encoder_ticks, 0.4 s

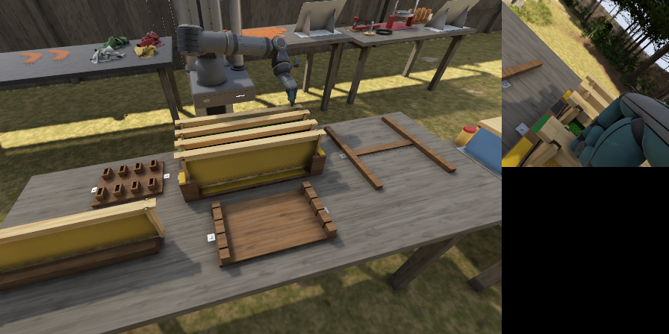R joints 23 72 87 124 57 -86 -72, 418 266 177, 18 6 -98, 98 0 18, 0, tips 18 37 67, 15 38 104, 5 36 63. Torso joints 577. Base. Camera 1164 -70 613, -71 16 -69, 24 97 -3
2306,2863,3043,3464,2697,1066,1228,0,18,37,67,15,38,104,5,36,63,577,0,0,2048

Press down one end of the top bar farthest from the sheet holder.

2317,2845,3073,3384,2741,1096,1137,0,18,38,67,14,44,105,5,37,63,576,0,0,2048
